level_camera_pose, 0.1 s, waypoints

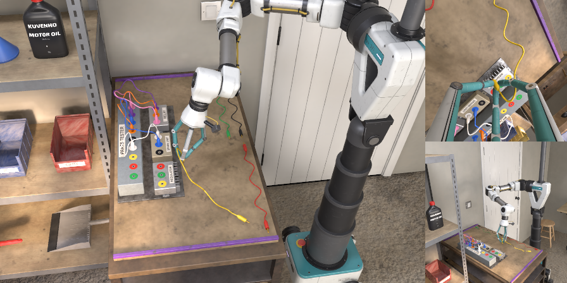R -82 1086 1045, -26 96 -11, -87 -28 -40, 8, tips 0 -12 197, 10 5 198, -8 4 198. Base. Camera 1229, 1 70 72, 100 -2 0
R479771511474596489413472460008t500500500i500500500m500500500 B500500500

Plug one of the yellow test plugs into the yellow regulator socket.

R470773505462592491411461479000t500511497i482490493m517491493
